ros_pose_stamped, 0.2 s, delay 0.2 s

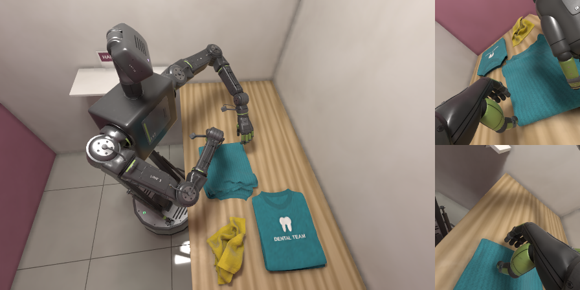R 252 187 91, 2 -5 -100, -46 89 -5, 46, tips 15 16 124, 21 77 125, 4 77 125, -12 78 122, -28 80 109. L 396 298 97, 3 -4 -100, -67 74 -5, 46, tips 15 -17 125, 21 -77 125, 4 -77 125, -12 -78 122, -28 -80 109. Base. Camera 498 -409 1020, -18 54 -82, 91 41 7
right_pose: {position: {x: 0.2524, y: 0.1869, z: 0.0914}, orientation: {x: -0.235, y: 0.972, z: -0.027, w: 0.002}}
right_gripper: {position: 0.0458}
right_thumb: {thumb_x: 0.0153, thumb_y: 0.0164, thumb_z: 0.1245}
right_index: {index_x: 0.0211, index_y: 0.0769, index_z: 0.1252}
right_middle: {middle_x: 0.0041, middle_y: 0.0774, middle_z: 0.1251}
right_ring: {ring_x: -0.0125, ring_y: 0.0782, ring_z: 0.1217}
right_little: {little_x: -0.0276, little_y: 0.0798, little_z: 0.1091}
left_pose: {position: {x: 0.3965, y: 0.2984, z: 0.0973}, orientation: {x: -0.362, y: 0.932, z: -0.023, w: 0.007}}
left_gripper: {position: 0.0456}
left_thumb: {thumb_x: 0.0147, thumb_y: -0.0165, thumb_z: 0.1246}
left_index: {index_x: 0.0207, index_y: -0.0770, index_z: 0.1251}
left_middle: {middle_x: 0.0041, middle_y: -0.0772, middle_z: 0.1252}
left_ring: {ring_x: -0.0123, ring_y: -0.0778, ring_z: 0.1217}
left_little: {little_x: -0.0279, little_y: -0.0798, little_z: 0.1087}
base: {forward: 0.0000, left: 0.0000, turn_left: 0.000}

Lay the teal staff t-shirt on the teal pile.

right_pose: {position: {x: 0.2299, y: 0.1840, z: 0.0635}, orientation: {x: -0.251, y: 0.968, z: -0.021, w: 0.006}}
right_gripper: {position: 0.0463}
right_thumb: {thumb_x: 0.0154, thumb_y: 0.0161, thumb_z: 0.1245}
right_index: {index_x: 0.0210, index_y: 0.0768, index_z: 0.1252}
right_middle: {middle_x: 0.0041, middle_y: 0.0768, middle_z: 0.1254}
right_ring: {ring_x: -0.0125, ring_y: 0.0780, ring_z: 0.1216}
right_little: {little_x: -0.0275, little_y: 0.0796, little_z: 0.1091}
left_pose: {position: {x: 0.3879, y: 0.2912, z: 0.0622}, orientation: {x: -0.354, y: 0.935, z: -0.021, w: 0.008}}
left_gripper: {position: 0.0457}
left_thumb: {thumb_x: 0.0152, thumb_y: -0.0160, thumb_z: 0.1239}
left_index: {index_x: 0.0207, index_y: -0.0770, index_z: 0.1250}
left_middle: {middle_x: 0.0041, middle_y: -0.0771, middle_z: 0.1253}
left_ring: {ring_x: -0.0124, ring_y: -0.0776, ring_z: 0.1217}
base: {forward: -0.0001, left: 0.0000, turn_left: 0.000}
